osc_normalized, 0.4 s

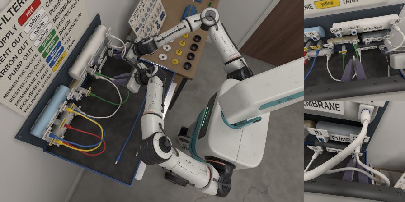R 676 -231 65, 70 0 -71, 0 -100 0, 12. L 586 -36 170, 71 0 -70, 1 -100 0, 12. Base. Camera 343 350 1030, 5 -38 -92, -93 -36 10

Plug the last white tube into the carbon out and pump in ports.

[0.055, -0.011, 0.006, -0.001, -0.023, 0.010, 1.00, 0.000, 0.000, 0.000, 0.000, 0.000, 0.000, 1.00, 0.000, 0.000, 0.000]
